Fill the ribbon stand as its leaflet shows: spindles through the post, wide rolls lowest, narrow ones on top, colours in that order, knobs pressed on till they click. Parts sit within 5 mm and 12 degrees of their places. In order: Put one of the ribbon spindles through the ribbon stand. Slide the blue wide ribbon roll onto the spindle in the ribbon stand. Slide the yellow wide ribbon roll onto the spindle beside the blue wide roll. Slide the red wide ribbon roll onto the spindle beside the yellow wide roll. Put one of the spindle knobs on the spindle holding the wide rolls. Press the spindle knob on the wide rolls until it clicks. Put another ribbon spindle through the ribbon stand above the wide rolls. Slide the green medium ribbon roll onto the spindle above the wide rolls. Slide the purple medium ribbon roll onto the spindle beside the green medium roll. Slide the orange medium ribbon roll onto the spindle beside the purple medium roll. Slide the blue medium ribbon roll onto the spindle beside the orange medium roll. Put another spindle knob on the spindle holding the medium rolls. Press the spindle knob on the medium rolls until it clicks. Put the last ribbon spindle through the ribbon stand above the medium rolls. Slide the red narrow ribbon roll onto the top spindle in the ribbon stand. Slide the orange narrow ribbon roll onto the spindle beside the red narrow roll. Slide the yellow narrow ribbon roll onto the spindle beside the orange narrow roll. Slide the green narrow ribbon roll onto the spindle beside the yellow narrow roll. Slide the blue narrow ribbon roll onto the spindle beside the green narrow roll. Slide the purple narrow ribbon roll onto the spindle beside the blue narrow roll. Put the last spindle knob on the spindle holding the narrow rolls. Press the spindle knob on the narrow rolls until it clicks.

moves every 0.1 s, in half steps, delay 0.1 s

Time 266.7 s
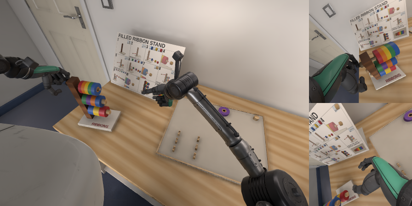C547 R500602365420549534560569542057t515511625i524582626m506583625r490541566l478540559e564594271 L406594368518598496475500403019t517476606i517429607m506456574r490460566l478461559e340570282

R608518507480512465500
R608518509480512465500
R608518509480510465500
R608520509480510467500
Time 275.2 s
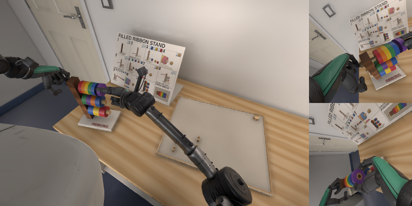C547 R447594366404496529517571568045t515516625i524576626m506576625r490543556l478542551e542612278 L406594368518598496475500403019t517476606i517429607m506456574r490460566l478461559e340570282

R470498507 Li500500501
R474498505
R486498503
Li500501500
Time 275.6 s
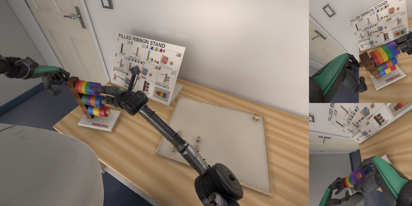C547 R442593367404496528517571568045t515516625i524576626m506576625r490543556l478542551e538612281 L406594368518598496475500403019t517476606i517429608m506456574r490460566l478461559e340570282

R500498500
hold
hold
Rt501507499i499497499m500497499
Rt501500500i500499500m500499500
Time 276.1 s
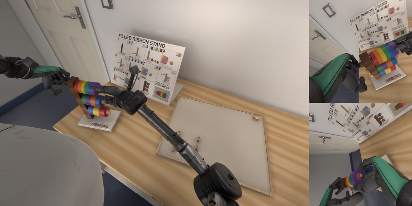C547 R442593367404496529517571568045t515516625i524576626m506576625r490543556l478542551e538611281 L406594368518598496475500403018t517476606i517430608m506456574r490460566l478461559e340570282

Rt500499500i500501500m500501500
Rt500499500i500502500m500502500 Li500500499
Rt500499500i500502500m500503500
Rt500498500i500503500m500503500
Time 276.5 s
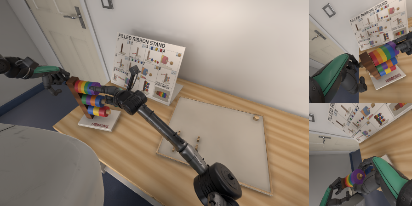C547 R442593367404496529517571568049t515514625i524578626m506578625r490543556l478542551e538611281 L406594368518598496475500403018t517476606i517430607m506456574r490460566l478461559e340570282

Rt500496500i500505500m500505500r500500503l500498502
Rm500503500r500499504l500499503
Rr500497504l501498506
Rr500499505 Li499499501
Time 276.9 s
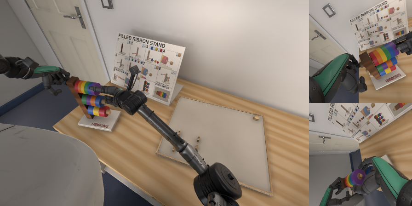C547 R442593367404496529517571568057t515511625i524582626m506583625r490542559l478540553e538611281 L406594368518598496475500403018t517476606i517430607m506456574r490460566l478461559e340570282

Rr500499505l500500503
Rr500500504l500500502
hold
Rt500501500
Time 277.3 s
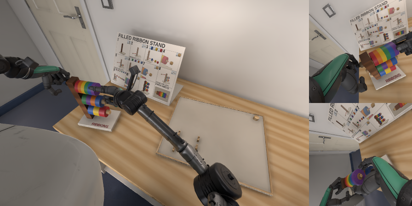C547 R442593367404496529517571568058t515510625i524583626m506583625r490540565l478539559e538611281 L406594368518598496475500403019t517476606i517429608m506456574r490460566l478461559e340570282

R510500496r500500501l500500501
R530500491 Li500500499
R559500487500500498500 Li500501499
R587502484498498492500e566488469
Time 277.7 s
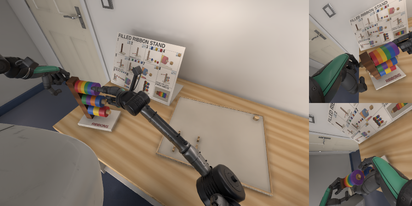C547 R446593366404496529518571568057t515511625i524583626m506583625r490540566l478539560e540612280 L406594368518598496475500403019t517476606i517429608m506456574r490460566l478461559e340570282

R605508487497498484500e578476466
R615510492497496476500e576466466
R616514496497494470500e568462469 Li500500501
R618514498496494466500
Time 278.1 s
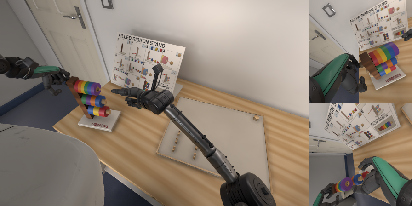C547 R470596363404511527527569567057t515511625i524583626m506583625r490540566l478539560e557606271 L406594368518598496475500403019t517476606i517430608m506456574r490460566l478461559e340570282

R618516500496494466500
R618514500496494466500
R618514500496494466500
R616514498496494464500
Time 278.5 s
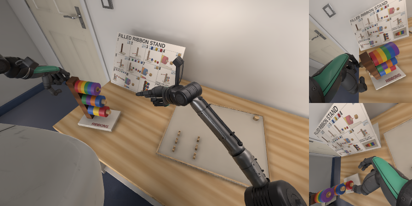C547 R494600362409534522539563567057t515511625i524583626m506583625r490540566l478539560e567599266 L406594368518598496475500403019t517476606i517429608m506456574r490460566l478461559e340570282

R616516498496494464500 Li500500499
R616516498496496466500
R616514500496496466500e525466479
R614514499496496466500
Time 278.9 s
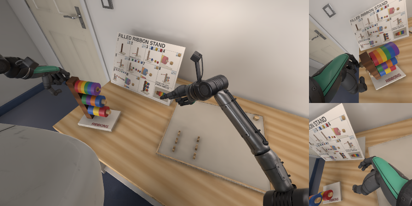C547 R517604362418555518551554567057t515511625i524583626m506583625r490540566l478539560e572593261 L406594368518598496475500403019t517476606i517429607m506456574r490460566l478461559e340570282

R616514498496494466500
R616516498496494466500
R614516497496496466500
R614516499496496464500
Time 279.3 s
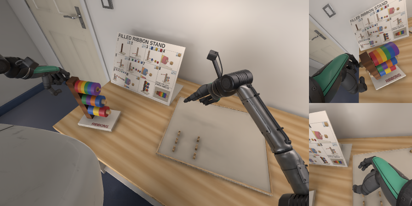C547 R541607361433573513560544567057t515511625i524583626m506583625r490540566l478539560e575589258 L406594368518598496475500403019t517476606i517429607m506456574r490460566l478461559e340570282

R614516497496496464500
R614516497496494466500 Li500500501
R612516497496494466500
R612516497496496466500e506482496
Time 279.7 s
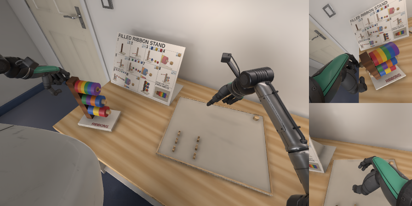C547 R562611360449586508565532569057t515511625i524583626m506583625r490540566l478539560e576587257 L406594368518598496475501403019t517476606i517429608m506456574r490460566l478461559e340570282

R612516497498496464500e506482496
R614516497498496464500
R612516497498494466500
R612518497496494466500
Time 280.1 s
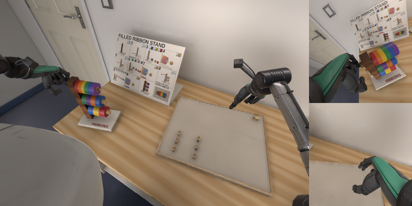C547 R589615359473596504569517571057t515511625i524583626m506583625r490540566l478539560e577583257 L406594368518598496475501403019t517476606i517429608m506456574r490460566l478461559e340570282

R610518499496496466500 Li500500499
R604520499498496468500
R586528500499496472500
R562540499499496480500
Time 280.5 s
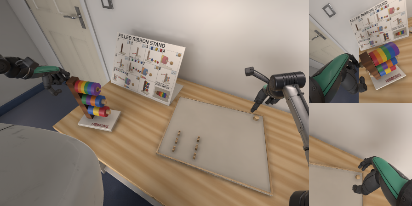C547 R610620359494600501569504573057t515511625i524583626m506583625r490540566l478539560e576583259 L406594368518598496475500403019t517476606i517429607m506456574r490460566l478461559e340570282

R534546500499498486500
R516542501
R504530502
hold
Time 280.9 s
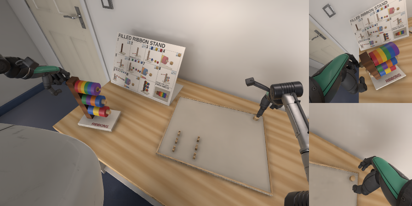C547 R615628359500600500568501573057t515511625i524583626m506583625r490540566l478539560e575586259 L406594368518598496475500403019t517476606i517429607m506456574r490460566l478461559e340570282

hold
hold
R500500498
Li500501501
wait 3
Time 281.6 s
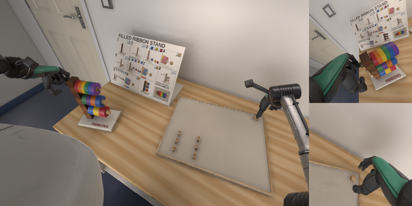C547 R615628359500600500568500573057t515511625i524583626m506583625r490540566l478539560e575586259 L406594368518598496475500403018t517476606i517430608m506456574r490460566l478461559e340570282

R502516500t500502500i500498500m500497500
R504532500t500508500i500492500m500491500
R504544500500498500500t500501500i500499500m500499500e500508500 Li500500499
R502542500t500511499i500495500m500495499r500500499l501500499
R500534500t500501500m500497500r500501500l501500500
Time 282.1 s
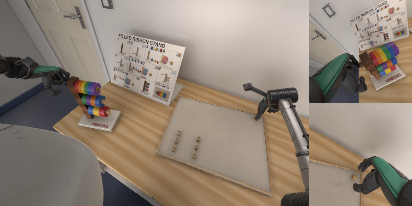C547 R616634359500600500568500573047t515515625i524578626m506577626r490540566l478539560e575587259 L406594368518598496475500403018t517476606i517430608m506456574r490460566l478461559e340570282

R500524500t500504500i500494500m500495500r500500501 Li500499500
R500512500t500503500m500499500r500500501
Rt501518496i499491498m500493498r500500498l500500498
Rt502529491i499485496m500487495r500500497
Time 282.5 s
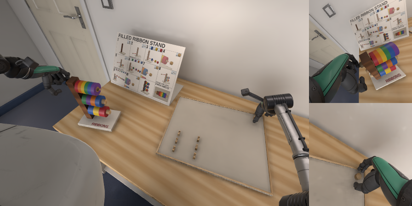C547 R616639359500600500568500574036t515522624i524573626m506573625r490540566l479539560e575589259 L406594368518598496475500403019t517476606i517429607m506456574r490460566l478461559e340571282

Rt502523493i499488497m500488496r500500497l500500497
Rt499486504i501506502m500504503r500500502l500500502
Rt498482504i500508502m500506503r500500502l500500502
R500500498t498481503i500509501r500500502
